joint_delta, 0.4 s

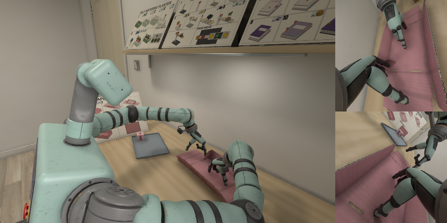R joints 80 39 -49 71 117 -83 -23, 620 -59 769, 0 0 -100, 7 100 0, 62, tips 12 -12 102, 13 89 103, 5 36 63. L joints 93 49 -66 79 107 -76 20, 641 104 810, -11 14 -98, -62 76 18, 60, tips 13 10 103, 13 -89 104, 5 -36 63. Torso joints 112. Base. Camera 74 -505 1314, 51 79 -32, 84 -55 -2

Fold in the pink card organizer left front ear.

R496491491487485503497485t500507502i499484503m500500500 L515575509583567438514501t500500500i501500500m500500500 T499 B500500500
